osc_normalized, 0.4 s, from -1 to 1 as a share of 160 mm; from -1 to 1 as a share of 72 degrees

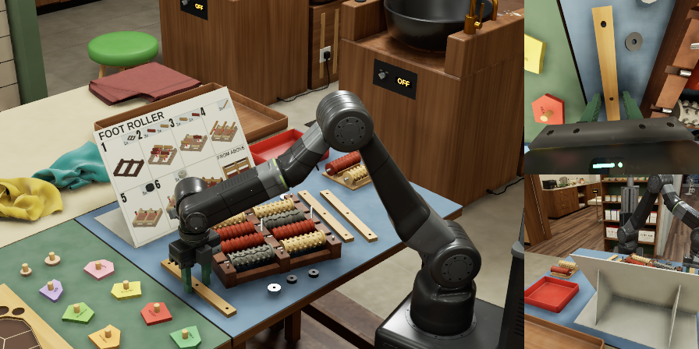R 511 348 16, 0 0 -100, -26 -97 0, 40. Base. Camera -529 1541 1168, 51 -71 -48, -81 -58 -1

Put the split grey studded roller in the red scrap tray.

[-0.009, -0.019, 0.404, -0.001, 0.001, 0.028, 0.17, 0.000, 0.000, 0.000]
